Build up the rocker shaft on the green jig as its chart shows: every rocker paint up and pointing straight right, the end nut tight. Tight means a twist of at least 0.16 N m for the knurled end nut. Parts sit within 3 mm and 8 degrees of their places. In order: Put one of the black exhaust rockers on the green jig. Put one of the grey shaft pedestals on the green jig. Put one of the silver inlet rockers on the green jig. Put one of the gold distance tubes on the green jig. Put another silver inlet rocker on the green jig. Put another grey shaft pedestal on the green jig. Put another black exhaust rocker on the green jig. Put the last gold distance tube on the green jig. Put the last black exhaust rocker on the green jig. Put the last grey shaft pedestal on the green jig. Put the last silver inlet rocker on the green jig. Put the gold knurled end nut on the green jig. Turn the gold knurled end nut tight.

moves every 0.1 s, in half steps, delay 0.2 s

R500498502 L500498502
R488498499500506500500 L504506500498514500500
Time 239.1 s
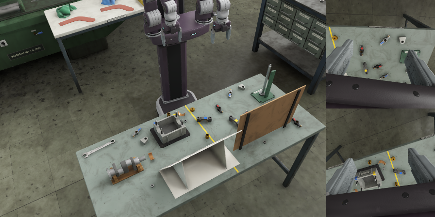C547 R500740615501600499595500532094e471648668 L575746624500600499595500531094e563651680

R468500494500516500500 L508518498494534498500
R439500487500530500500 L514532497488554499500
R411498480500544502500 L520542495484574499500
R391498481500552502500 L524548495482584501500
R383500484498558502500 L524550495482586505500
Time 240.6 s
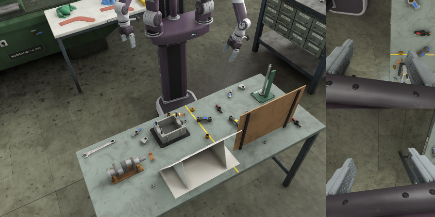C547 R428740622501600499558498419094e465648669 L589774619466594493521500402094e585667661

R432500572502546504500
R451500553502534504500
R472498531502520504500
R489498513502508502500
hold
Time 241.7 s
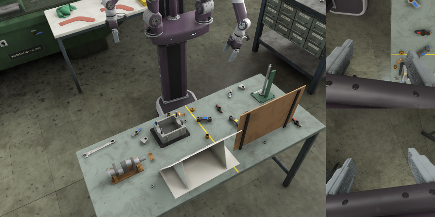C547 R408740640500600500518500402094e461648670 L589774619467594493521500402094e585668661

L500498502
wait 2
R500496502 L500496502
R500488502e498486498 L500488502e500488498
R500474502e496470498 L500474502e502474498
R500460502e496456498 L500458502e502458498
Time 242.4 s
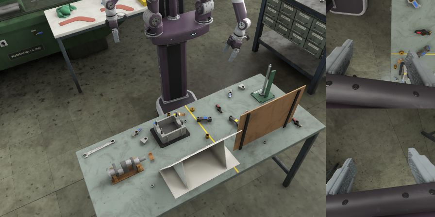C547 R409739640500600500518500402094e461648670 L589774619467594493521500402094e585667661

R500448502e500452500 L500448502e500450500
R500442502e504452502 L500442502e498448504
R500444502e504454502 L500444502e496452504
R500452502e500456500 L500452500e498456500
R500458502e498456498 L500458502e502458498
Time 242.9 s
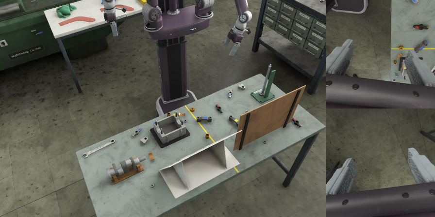C547 R409728640500600500518500402094e461637670 L589762619467594493521500402094e585656661

R500468502e494456496 L500468502e504462494
R500482502e496474496 L500482502e504478494
Re498492498
hold
hold
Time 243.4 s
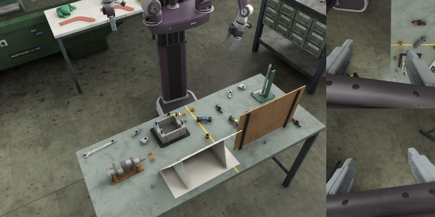C547 R408718640500600500518500402094e460626670 L589753619467594493521500402094e585646661

hold
B501500500
B506502501
B513505503
B522508504
B530510506
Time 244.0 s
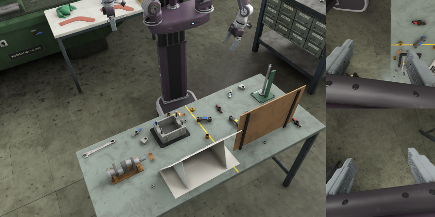C547 R409718640500600499518499402094e461626669 L589753619467594492521500402094e586646660

B538513508
B545516509
B551518510
B556520511
B560521511
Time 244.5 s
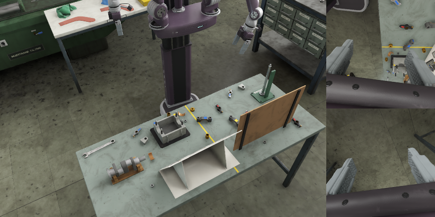C547 R422718622500600499521499402094e473626653 L602753606467594492524500403094e598646647

B563522512
B565523513
B566524513
B566523513
B565523513
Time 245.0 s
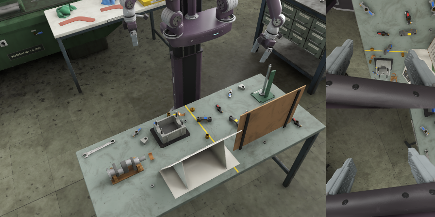C547 R447718591500600499525500403094e497626624 L628753583467594490528500404094e622646624

B562522512
B559521512
R498498506500500500500 B554519511
L498498504 B549517509
R496500504 B542515508
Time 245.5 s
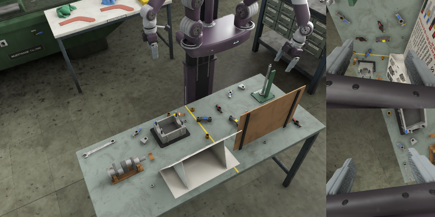C547 R476718559499600500530500405094e524626595 L657753560468594489532500405094e648646601

B535512507
B527509506
B519507504
B511504502
hold
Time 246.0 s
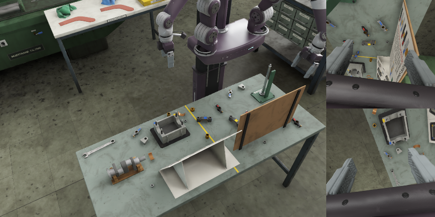C547 R494718540499600500532500405094e541626578 L675753547468594488535500406094e665646588

hold
hold
hold
hold
hold
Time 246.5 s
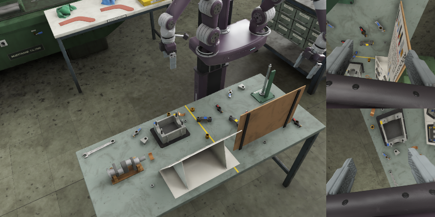C547 R495718539500600500533500406094e543626576 L677753546468594488536500407094e667646586

hold
hold
R498498504
hold
L502508500
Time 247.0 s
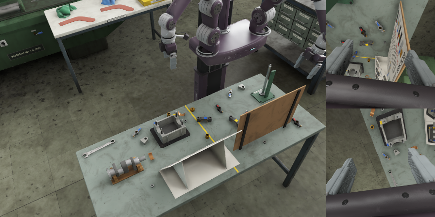C547 R496718538499600500533500406094e543626576 L677753545468594488536500407094e667646586

L504530494
L507558486
L513586477
L515606473
L517616471
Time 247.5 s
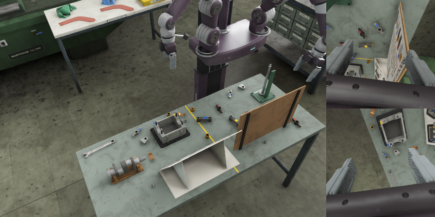C547 R496718539500600500533500406094e543626576 L678759543468594488535500406094e670651582

L517620471
R500500502 L517620471
L517618471
L517618471
L515618471
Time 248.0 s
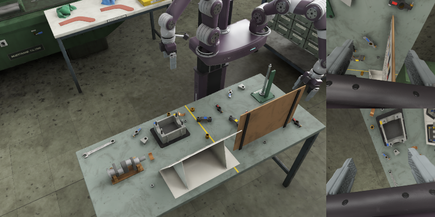C547 R496718538500600500533500406094e543626576 L682791535467594489535501406094e680677569

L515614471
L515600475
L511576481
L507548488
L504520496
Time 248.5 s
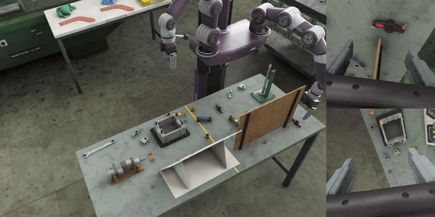C547 R496718538500600500533500406094e543626576 L687821527467594489535501406094e683709563

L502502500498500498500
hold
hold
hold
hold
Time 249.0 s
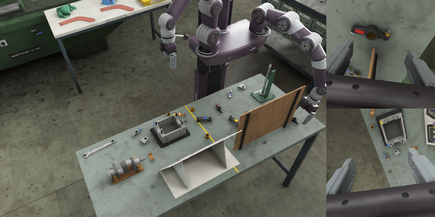C547 R496718538500600500533500406094e543626576 L687828526468594488535500406094e682717563

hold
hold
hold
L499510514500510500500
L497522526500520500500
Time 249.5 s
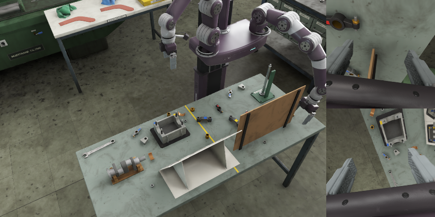C547 R496718538499600500533500406094e543626576 L688828525468594488535500406094e682717563

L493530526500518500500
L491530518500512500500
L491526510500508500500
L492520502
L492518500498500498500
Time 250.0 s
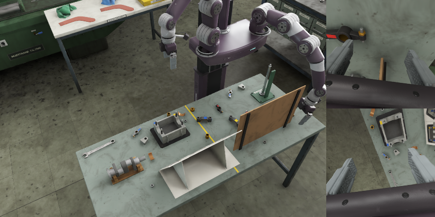C547 R496718538499600500533500406094e543626576 L686834530466594492524500403094e682722565

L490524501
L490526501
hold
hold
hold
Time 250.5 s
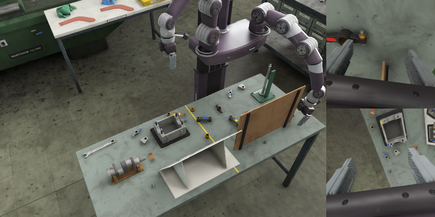C547 R495719539500600500533500406094e543626576 L686835530468594495522502402094e681725564

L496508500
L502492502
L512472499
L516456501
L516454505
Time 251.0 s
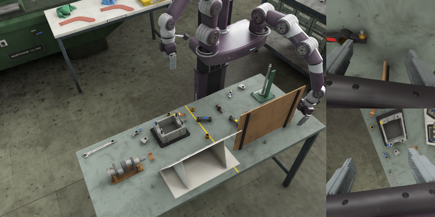C547 R496719538500600500533500406094e543626576 L686835531467594495522502402094e681724564

L512462505
L506478502
L502492500
L500498502
hold
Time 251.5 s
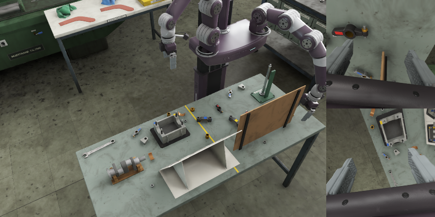C547 R496718539499600500533500406094e543626576 L689826531467594492522499403094e684714565

L502498504500498500500
L513496513502486494500
L525494525505472486500
L540494536509452480500
L548492544513436475500
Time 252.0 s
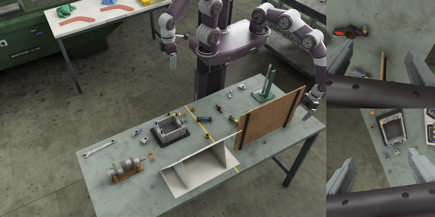C547 R496718538499600500533500406094e543626576 L691825532469595491526500404094e685713566

L538494546517426475500
L520498541519422479460
L496502530517418485460
L471508521515418489472
L447512513512420493500
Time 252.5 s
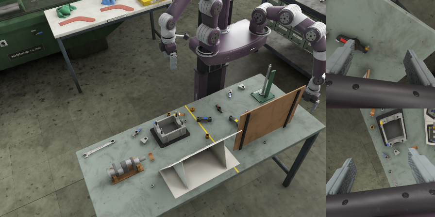C547 R496718539499600500533500406094e543626576 L700824542491599492571500429089e686704567

L430514506506424498500
L436512501502440500500
L454508500502460500500
L474504501502478500500
hold
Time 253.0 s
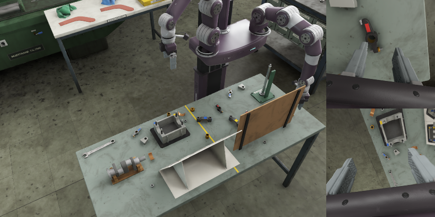C547 R496718538499600500533500406094e543626576 L688828545500600499600500495046e677703560

hold
hold
L500518502
L498534502498502500500
L498536502
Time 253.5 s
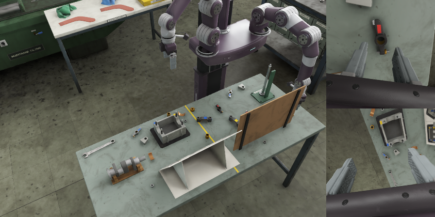C547 R496718538499600500533500406094e543626576 L684828545500600500600500508046e675704559

L500530502
L500524502
L500520504
hold
L500502502
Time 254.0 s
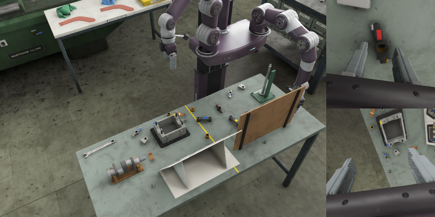C547 R496718538500600500533500406094e543626576 L684837545500600500600500508046e675713559

hold
hold
L500498502500500500460
L500498502500500500460
L500498502500500500462
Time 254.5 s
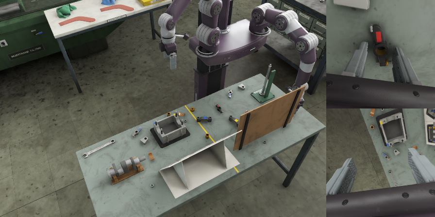C547 R496718538500600500533500406094e543626576 L684839545500600500600500508046e675714559

hold
L500494502
L500474502
L502446504500498500500
L515416513500486502500
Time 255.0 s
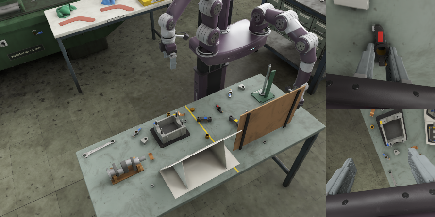C547 R496718538499600500533500406094e543626576 L684838545500600500600500507025e675714559

L533398526500474502500
L554398543502456500500
L571408559502442500500
L581416566502434502500
L583420566502432502500
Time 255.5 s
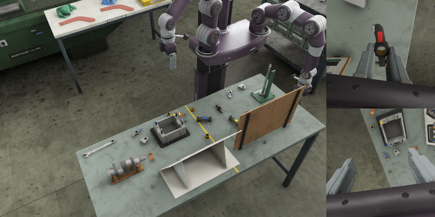C547 R496719538500600500533500406094e543626576 L692815552500600499595500532025e681692564

L583418566502432500500
L583418566502432498500
L583418566502432500500
L584418568502432500500
L586418568502432500500
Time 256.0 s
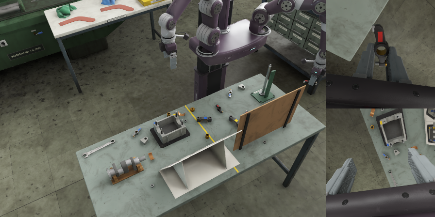C547 R496718538500600500533500406094e543626576 L715793569500600499558501581025e692673583

L583418566502432500500
L581420564502434500500
L577426560502440500500
L560442547502452500500
L542458534502466500500
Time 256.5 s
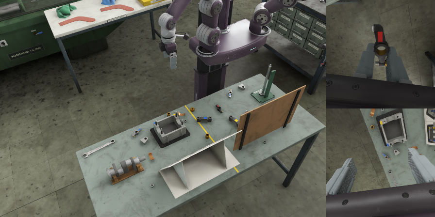C547 R496718539500600500533500406094e543626576 L736771587500600499500501600025e695662601

L521478517502482498500
hold
L498498500500500500500
hold
hold
